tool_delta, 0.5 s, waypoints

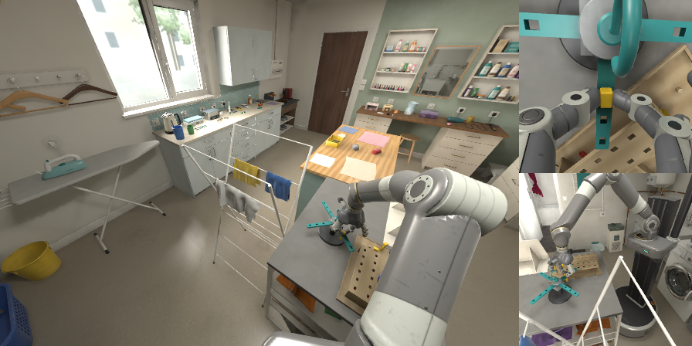R 428 751 539, 6 100 5, 99 -7 13, 8, tips 0 -16 175, 30 96 176, 0 15 178, -30 94 177. Base. Camera 1738, 0 58 81, 100 0 0

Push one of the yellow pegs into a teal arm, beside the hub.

R500500500500500500507t500497500i500503499m500504500r500503499 B500500500
